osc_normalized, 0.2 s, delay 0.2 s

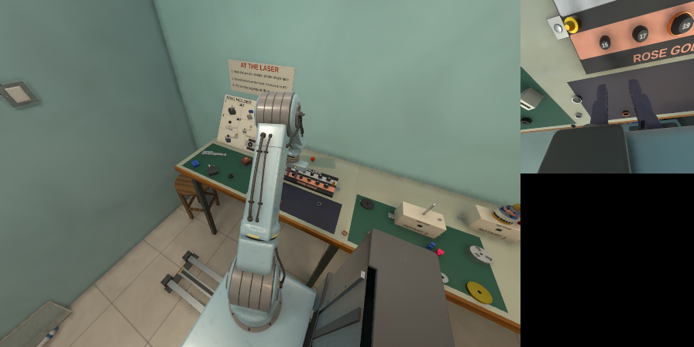R 163 -511 62, 0 1 -100, -100 1 0, 28. Base. Camera -20 112 648, 36 -64 -68, -87 -49 0

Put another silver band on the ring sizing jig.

[0.224, 0.132, -0.027, -0.004, 0.006, 0.000, 0.22, 0.000, 0.000, 0.000]
